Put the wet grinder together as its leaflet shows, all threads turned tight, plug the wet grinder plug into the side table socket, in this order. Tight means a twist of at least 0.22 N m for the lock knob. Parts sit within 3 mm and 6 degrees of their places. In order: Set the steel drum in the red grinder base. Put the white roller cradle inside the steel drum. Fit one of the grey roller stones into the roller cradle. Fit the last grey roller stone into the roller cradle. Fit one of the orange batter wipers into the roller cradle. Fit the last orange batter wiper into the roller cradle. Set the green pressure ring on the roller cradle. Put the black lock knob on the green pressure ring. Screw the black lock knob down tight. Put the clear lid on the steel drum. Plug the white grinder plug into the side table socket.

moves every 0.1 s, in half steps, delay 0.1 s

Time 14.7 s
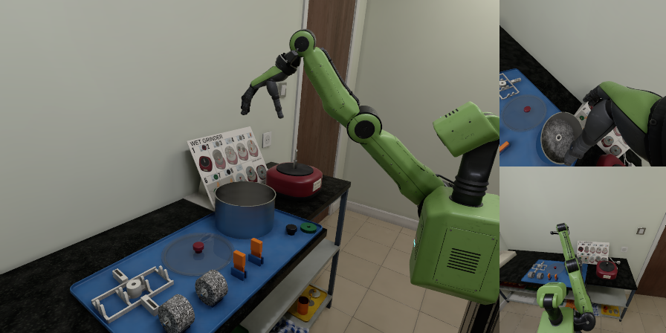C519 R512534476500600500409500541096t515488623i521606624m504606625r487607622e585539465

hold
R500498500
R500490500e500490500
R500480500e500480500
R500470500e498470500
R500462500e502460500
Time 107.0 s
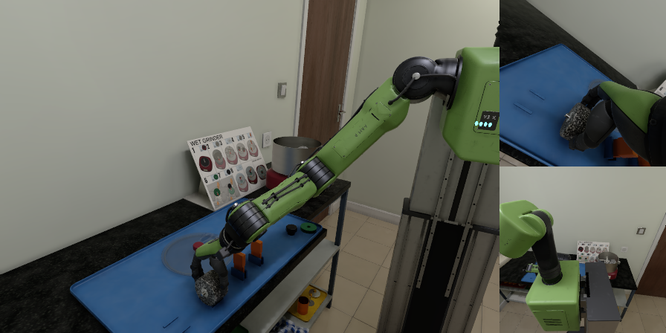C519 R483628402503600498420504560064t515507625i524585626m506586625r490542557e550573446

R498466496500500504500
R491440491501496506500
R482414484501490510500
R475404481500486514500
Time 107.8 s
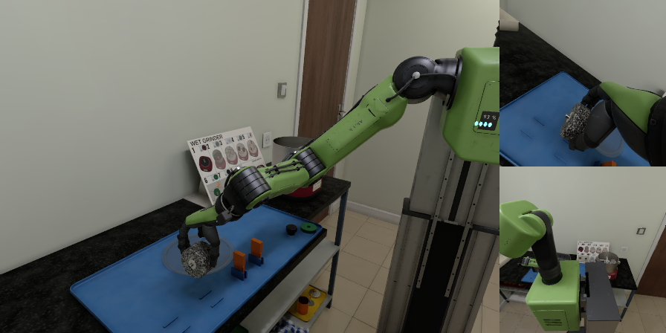C519 R476602398491600498414493550064t515506625i524585625m506585625r490543556e543566448

R483400480502482514500
R485400480503484512500
R485402480505486507500
R483402478506488501500
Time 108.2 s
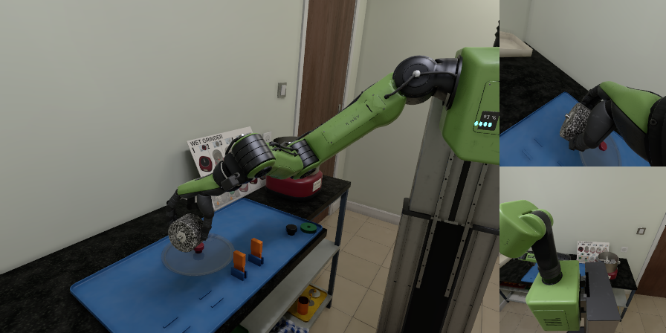C519 R471582394481598498409483538064t515506625i524585625m506585625r490543556e538561448

R485400478508490497500
R487398479507492491500
R492420487505494491500
R497458494
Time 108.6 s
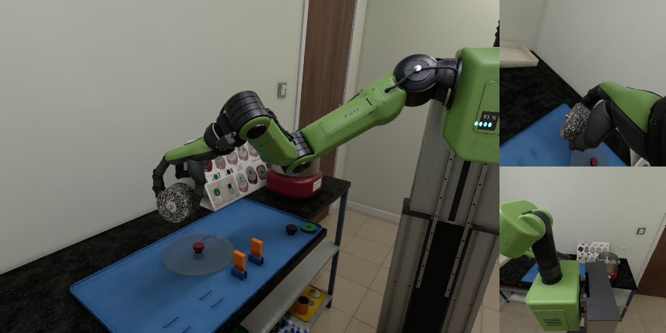C519 R468562390483599502406483530064t515506625i524585625m506585625r490543556e532553439

hold
R502498502
hold
hold
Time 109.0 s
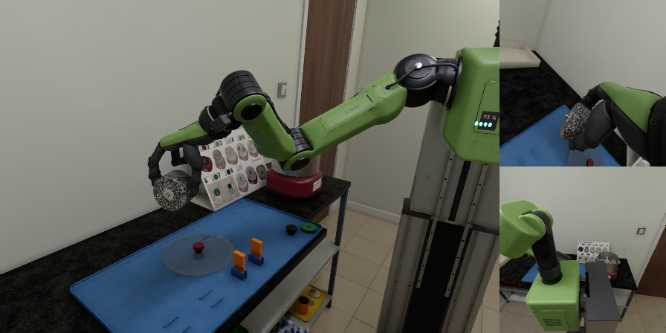C519 R467557389485599502405485529064t515506625i524585625m506585625r490543556e531551436

Rt505550486i498474496m499475494r500501500
R504496500
R504496500
hold
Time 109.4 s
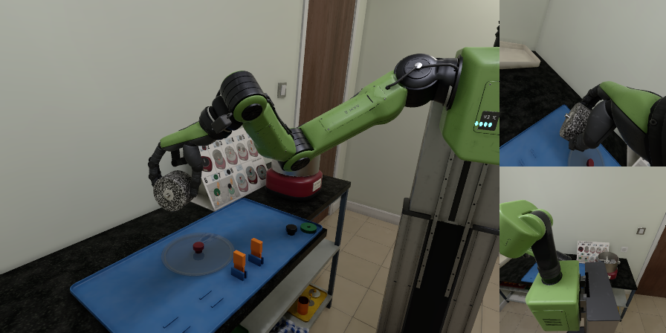C519 R467558389485599502405485529064t515506625i524585625m506585625r490543556e531551436

hold
B498500499
B493500497
B486500495
